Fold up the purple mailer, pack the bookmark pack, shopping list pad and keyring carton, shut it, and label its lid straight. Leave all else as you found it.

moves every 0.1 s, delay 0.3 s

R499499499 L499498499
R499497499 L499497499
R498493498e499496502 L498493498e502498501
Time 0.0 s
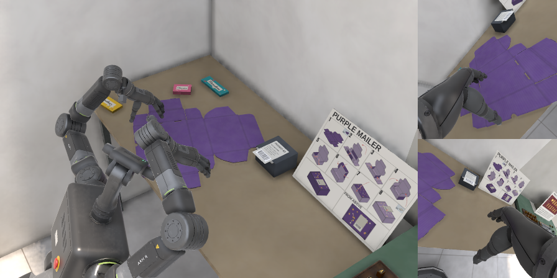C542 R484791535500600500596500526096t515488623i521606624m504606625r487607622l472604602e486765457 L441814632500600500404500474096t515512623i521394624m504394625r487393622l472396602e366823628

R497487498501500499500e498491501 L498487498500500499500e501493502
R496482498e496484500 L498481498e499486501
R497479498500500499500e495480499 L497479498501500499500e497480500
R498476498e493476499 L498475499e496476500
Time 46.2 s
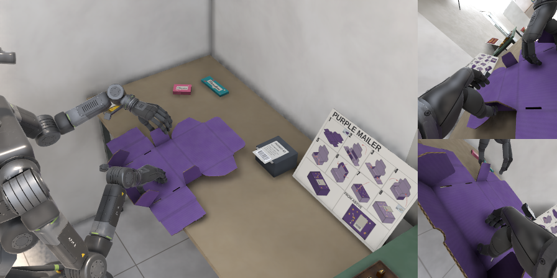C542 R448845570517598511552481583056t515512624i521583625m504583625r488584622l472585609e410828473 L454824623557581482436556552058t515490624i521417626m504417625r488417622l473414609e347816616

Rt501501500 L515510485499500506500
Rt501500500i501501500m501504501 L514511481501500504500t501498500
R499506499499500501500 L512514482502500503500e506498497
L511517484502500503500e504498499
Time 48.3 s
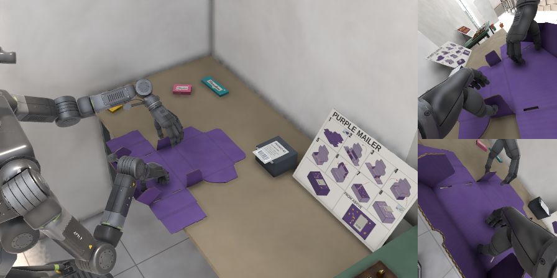C542 R449844571500600501553499585057t515511625i521582625m504583625r488584622l472585609e416826480 L461832619514597480432524570058t515489624i521417626m504417625r488417622l473414609e369797621

L493499507508510511500
Rt501498500 L493499506507510511500
Rm500502502 L495499504505507507500
Rt500498501
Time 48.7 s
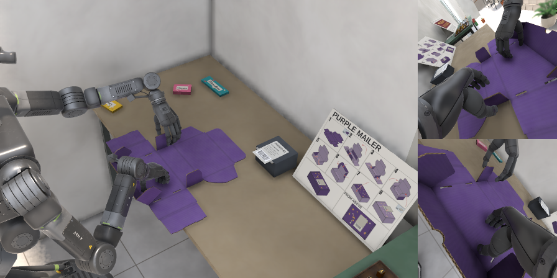C542 R449844571501600501553499585057t515511624i521582625m504583625r488584622l472585609e416826480 L457832623496599490441506581058t515490624i521417626m504417625r488417622l473414609e377787622

hold
Rm499502501
hold
hold
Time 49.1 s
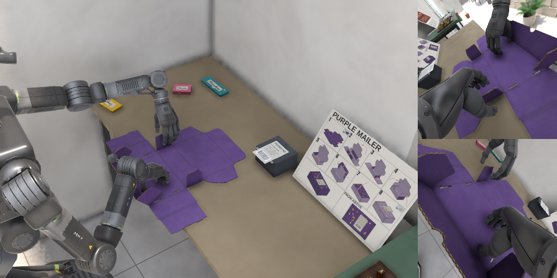C542 R449844571501600501553499585058t515510624i522583625m504583625r488584622l472585609e416826480 L454832625486599497450495586058t515490624i521417626m504417625r488417622l473414609e382779620

R499506498
L500500500
L500501500
Rt501499500 L500500500
Rm500503501
hold
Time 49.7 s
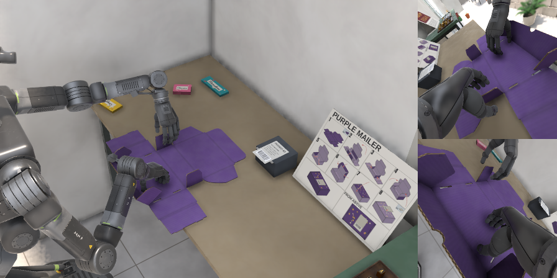C542 R449844571501600501553499585058t515510624i522583625m504583625r488584622l472585609e416826480 L455832626486599497449495586058t515490624i521417626m504417625r488417622l473414609e382779620

hold
R499508498 Lt500494500i500504499m500505500r500505500l500505500
R499510498 L500499500500499500500
R499511498t501499501 Li500505500m500505500r500505500l500505500
R499513498i499500500 L500500499t500496500i500505500m500505500r500505500l500505500
R499515497 Lt500496500i500505500m500505500r500505500l500505500
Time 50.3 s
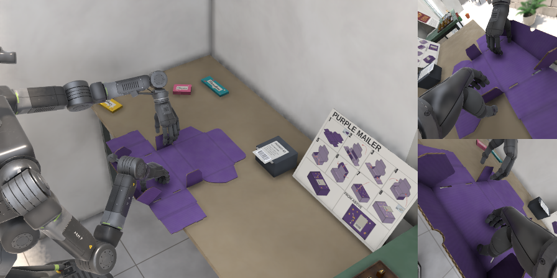C542 R449844571501600501553499585058t515510624i522583625m504583625r488584622l472585609e416826480 L455832626486599497449495586056t515489624i521418626m504418625r488418622l473416609e383779620

R499517497t501500500 Lt500496500i500505500m500504500r500505500l500505500
Rt501499500m500503501 L501500500500499501500t500496500i500504500m500504500r500505500l500505500
Rt501504499i500497500m500500501 Lt500496500i500504500m500504500r500505500l500505500
Rt501509499i500495500m500499500 Lt500496500i500504500m500504500r500505500l500505500
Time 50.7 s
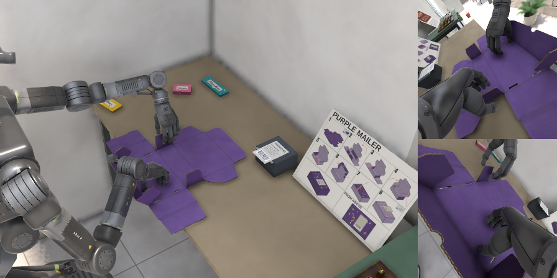C542 R449844571501600502553498585058t515510625i521582625m504582625r488584622l472585609e416826480 L454832625486599497449495586043t515482624i521425625m504425625r488425622l473423609e382779620

Rt501511499 Lt500496500i500504500m500504500r500505500l500505500
Rt501509500i500497500 Lt500496500i500504500m499504500r500505500l500505500
Rt501507500i500498500 L501500500500499500500t500496500i500504500m499504500r500505500l500505500
Rt501505501m500500501 Lt500496500i500504500m500504500r500505500l500505500
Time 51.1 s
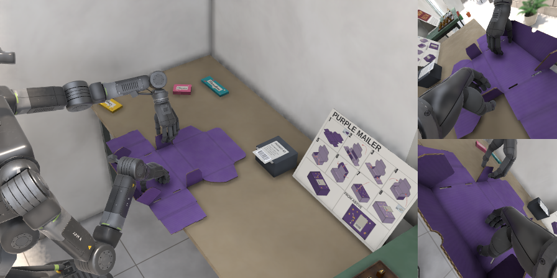C542 R449844571501600502553497585058t515509624i521582625m504581624r488584622l472585609e416826480 L454832625485599497448495585034t515478624i521430625m504429625r488431622l473429609e383779620

Rt501504500i500499500 Lt500496500i500504500m500505500r500505500l500505500
Ri500499501m500501501 Lt500496500i500504500m500505500r500505500l500505500
Rt500503500 Lt500495500i500505500m500505500r500505500l500505500
L501500500500499500500t500495500i500505500m500505500r500505500l500505500
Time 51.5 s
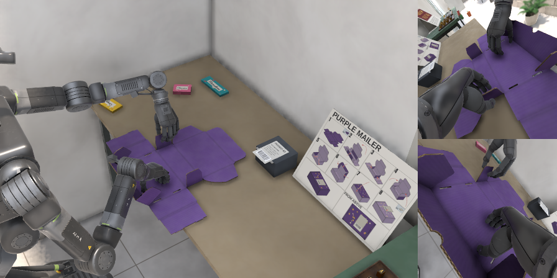C542 R449844571501600503553497585058t515509624i521582625m504581624r488584622l472585609e416826480 L454832625485599497447495585023t515473624i521435625m504435625r488438622l473436609e382780620

Rt500502501 Lt500495500i500505500m500505500r500506500l500505500
L501500500t500495500i500505500m500505500r500505500l500505500
Ri500500501 L501500500500500499500t500495500i500505500m500505500
L499499498503500495500t500497500i500505500m500505500
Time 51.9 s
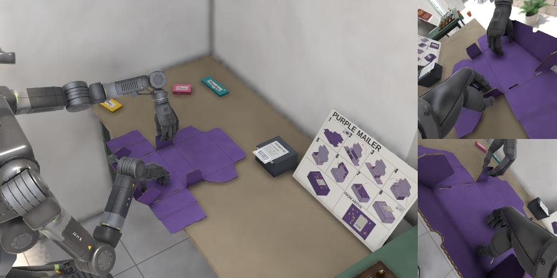C542 R449844571501600503553497585058t515509624i521582625m504581624r488584622l472585609e416826480 L454832625485599497447495585011t515467624i521441625m504442625r488444622l473442609e382780620

Rt501505500i500499500m500500501 L495498496506500491500t500496498i500501499m500500499r500502499l500502500
Rt501507500i500498500 L491498495507500489500t501490496i500503498m500501498r500503499
L489498494509501486500t502484494i500506497m501502498
Rt501506500 L487498492511501483500t502484494i500507497m501503498r501504498
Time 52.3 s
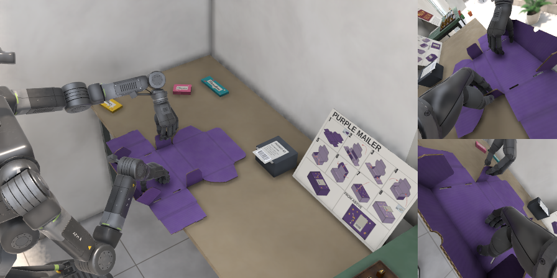C542 R449844571501600503553497585058t515509625i521582625m504581625r488584622l472585609e416826480 L455832625488599499446495584002t515464625i521447626m504447626r487448622l472447609e379783621

L486498491512501481500m500504498r501505498
L485500490511501481500
Rt501505500i499500500m500501501 L485501490511502482500t503486495
Rt501504500m500502501 L486502490511502483500m501503499
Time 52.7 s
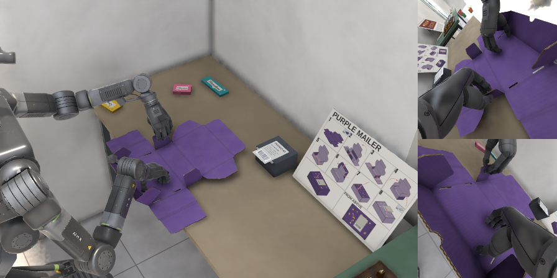C542 R449844571501600503553497585058t515509625i521581625m504581624r488584622l472585609e416826480 L451831623508599512446494584000t514461624i521448625m504447624r487448622l472449609e364796626

Rt501503500 L486504489507501488500
Ri499502501 L485507489503500494500
Rt501502500 L485510490
Rm500503501 L486512490
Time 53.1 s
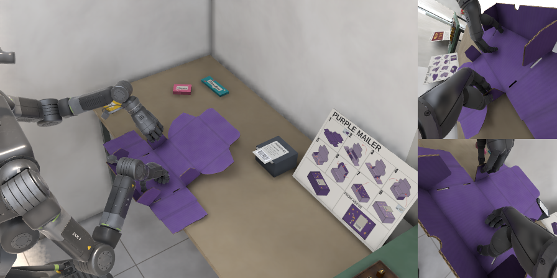C542 R449844571502600503553496585055t514510624i522580625m504580624r488584622l472585609e415826479 L446830620533590527446494584000t514461624i521448624m504448624r487449622l472449609e347806628

L488515490499500503500t505485495i499507497
L490518491497498506500
L492520493496497508500
L494522494495497508500t507485494
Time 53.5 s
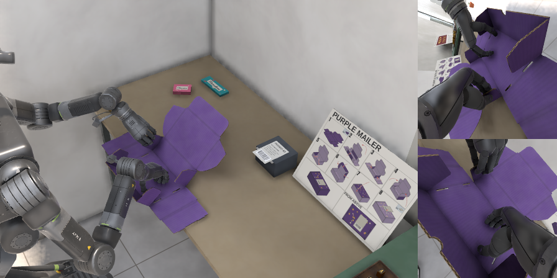C542 R448844571501600503553497585056t513510624i522580625m504580624r488584622l472585609e416826480 L440832616539587530446495584000t513461623i521448625m505448624r487450622l472449609e338809627

L500523493496493506500
L507523491497487504500
L512522491497484505500
L514521493495484507500t502487496i499510496
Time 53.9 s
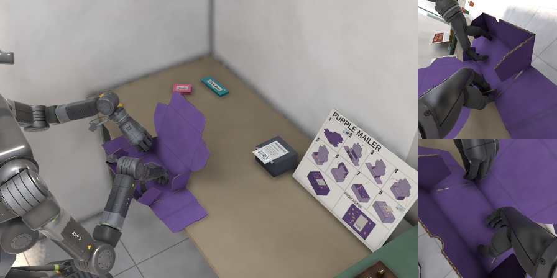C542 R448844571500600502553498585056t513510624i522581625m504581625r488584622l472585609e416826480 L436837613533590528444495583000t514461624i521448624m505448624r487450622l472449609e336811626

L514516496493485508500t500488496
L512515498492486508500
R502517497499501500500 L511514499491486509500t499486495i500508498
L511515499491487509500
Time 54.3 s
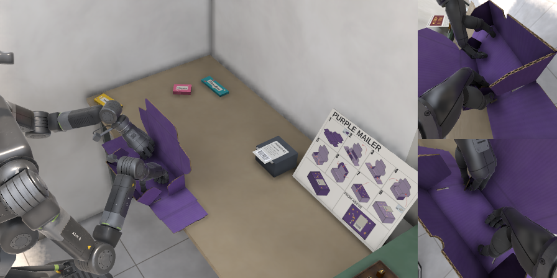C542 R448844571500600502553499585056t513510624i522581625m504582625r488584622l472585609e416826480 L439843609522593528429496571000t519459623i520446625m505449624r488452621l474450609e340815621

L508515500493491508500
hold
hold
hold
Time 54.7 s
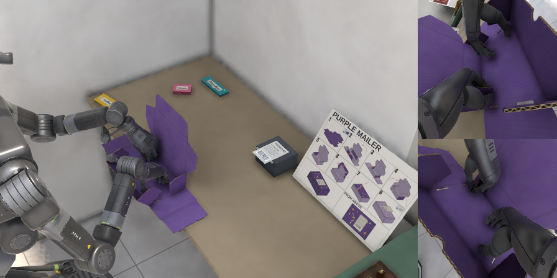C542 R448844571500600501553499585056t513511624i521581625m504582625r488584622l472585609e416825481 L442844607511597520418497557000t517460623i520447625m505449624r488453621l476451608e346815617

R501518497 L494514500503504501500
L488513500507509498500
L484512500509512497500
L484512499508510498500
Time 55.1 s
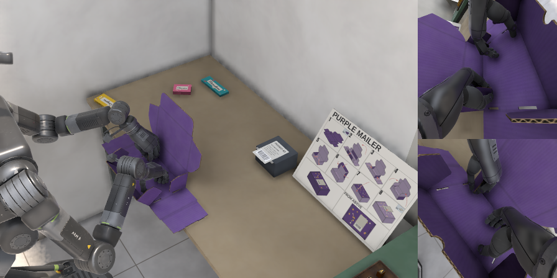C542 R448844571500600501553499585056t513511624i521581625m504582625r488584622l472585609e416826481 L443844607509598518416497554000t516460623i520446626m505449624r488453621l477451608e347815616

L491512499502502502500
L498513498495494507500
L503515497491489510500t502486495i501511496m500504499l500501500
L505516496490489510500
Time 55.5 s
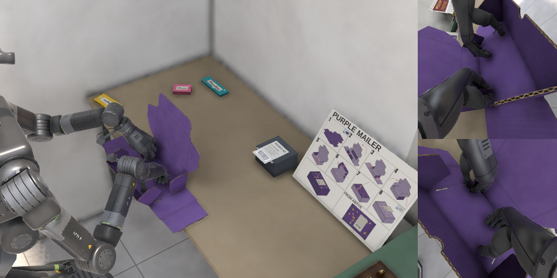C542 R449844571500600501553499585057t513509624i522580625m504582625r488584622l472585609e416826481 L440843607519594527423497563000t515459623i519445626m505447625r488451621l473449609e340816619

R501518497 L503516496493493508500
hold
hold
hold
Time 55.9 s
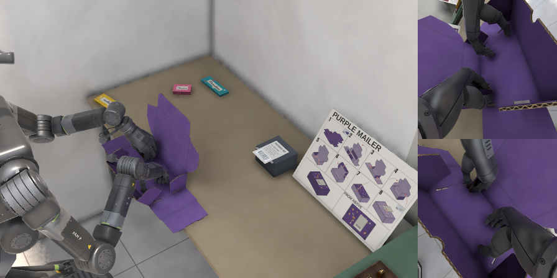C542 R448844571500600501553499585056t513510624i521580625m504582625r488584622l472585609e416826481 L440844607510597520416497554000t515461624i520448625m505449625r487451621l473450609e343816617

hold
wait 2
R504505498499499500500
R507491500499497500500
R510477502500496500500
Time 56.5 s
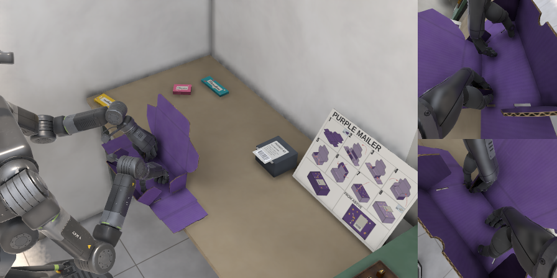C542 R448844571500600501553499585057t512510624i521580625m504582625r488584622l472585609e416826481 L440844607507598518414497552000t515461624i520449625m505449625r488451621l473450609e345816617

R509464503501495499500t501497500i500503500m500502500r500502500l500502500
R507454495505491498500t500496500i500504500m500503500r500503500l500503500
R509447484510486496500
R515455469512484495500t500498500
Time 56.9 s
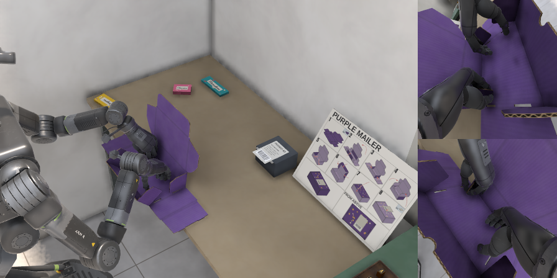C542 R451838572500600500550500587056t515511624i521582626m504583625r488584622l472585609e419824482 L441844607507598518414497552000t515462624i521450625m505450624r488452621l473450609e345816617

R523469458512484496500
R530485451512486497500
R534494447511488498500e495490442
R535502446510489498500e490490447 L498519498
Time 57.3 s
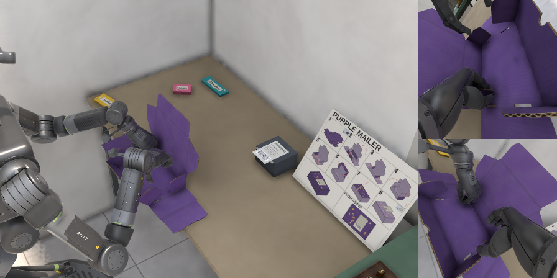C542 R455820564505599513533486593063t515508624i521586626m504586625r488587622l472588609e427820476 L441844607507598518414497552000t515462624i521449625m505450624r488452621l473450609e345816617

R533506446510490498500e486491454 L499522499
R526515447511496495500e472498458 L498523500
R518526447511503492500e454506461
R510535450510508490500e441512469
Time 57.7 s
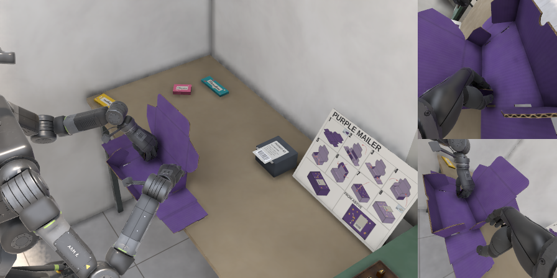C542 R468817543505595529515470594063t515508624i521586626m504586625r488587622l472588609e426815454 L441844607507598518414497552000t515463624i521450624m505450624r488452621l473450609e344816617

R507539452510510490500e437513480
R506541452510511490500e437513491
R505542456510511490500
R503545468510508492500
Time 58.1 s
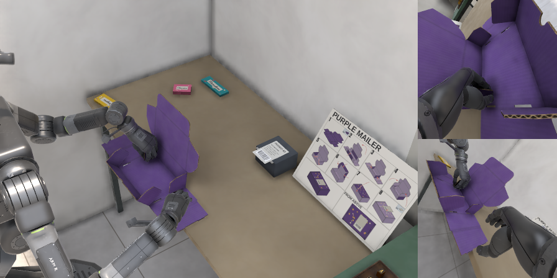C542 R475827522517588544515454587063t515508624i521586626m504586625r488587622l472588609e410817438 L441844607508598518414497552000t515463624i521451624m505450624r488452621l473450609e345816617

R502548481511505494500
R502548494511502496500
R500544504511500497500
R493532515507500498500
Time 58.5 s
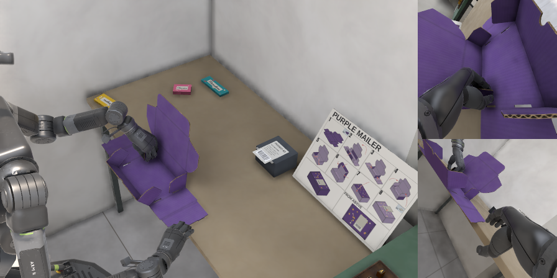C542 R477842507533579552519441578063t515507624i521586626m504586625r488587622l472588609e388822438 L441844607508598518414497552000t515463624i521450624m505450624r488452621l473450609e345816617

R487519522503500498500
R490508517
R496503508500500500500
hold
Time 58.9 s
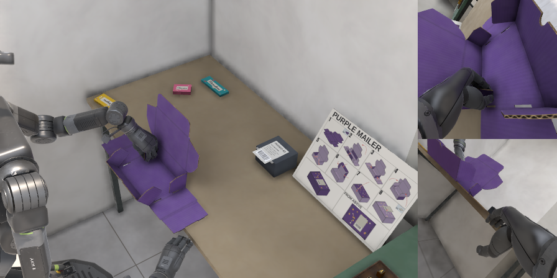C542 R475859508537568563517428567063t515507624i521586626m504586625r488587622l472588609e384828450 L441844607508598518414497552000t515463624i521451624m505450624r488452621l473450609e345816617

hold
hold
hold
hold
R502501502
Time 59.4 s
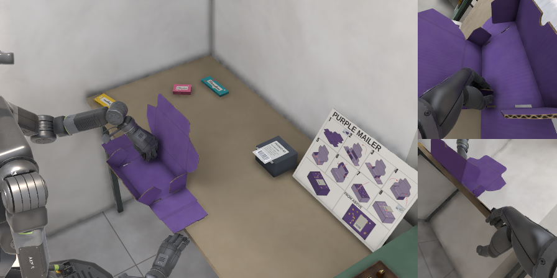C542 R473860511538568563517428567063t515507624i521586626m504586625r488587622l472588609e381829453 L441844607508598518414497552000t515463624i521451624m505450624r488452621l473450609e345816617

hold
hold
R502500501
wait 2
R497487507
R493472513500499501500 L496523501
R493463515500497503500
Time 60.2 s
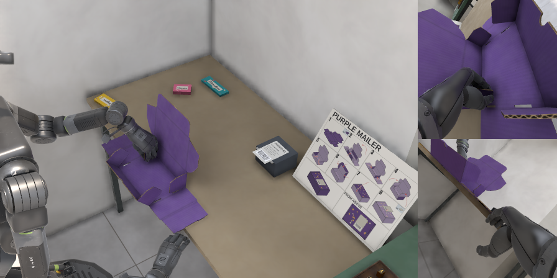C542 R473860511538568563517428567063t515507624i521586626m504586625r488587622l472588609e381829453 L441844607508598518414497552000t515463624i521451624m505450624r488452621l473450609e345816617

R496462513500495506500
R497462514500494508500
R496464515501495510500
R492467520501498513500i500502499
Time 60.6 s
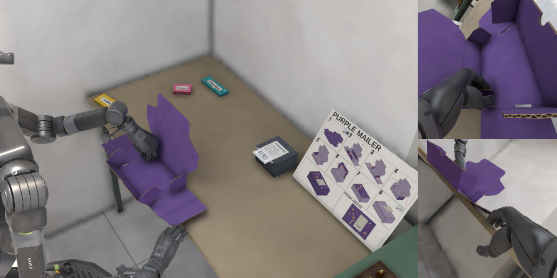C542 R471851515536568564517428567063t515507624i521585626m504586625r488587622l472588609e380828451 L441844607508598518414497552000t515463624i521450624m505450624r488452621l473450609e345816617

R487471523501501515500
R484473526501502516500
R482475526502503517500i501502500
R480482528501505520500
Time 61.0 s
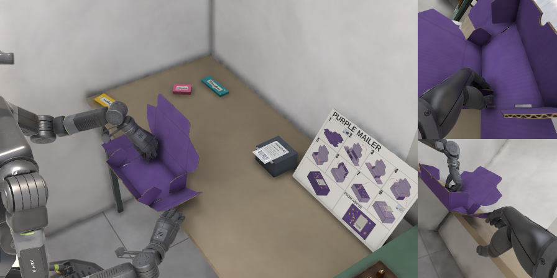C542 R468837521522572566523430568063t515507624i521585625m504586625r488587622l472588609e385825444 L441844607508598518414497552000t515463624i521451624m505450624r488452621l473450609e345816617

R477490529500507522500
R474498530500507520500
R473503529500506515500
R472509528500505508500i500500501
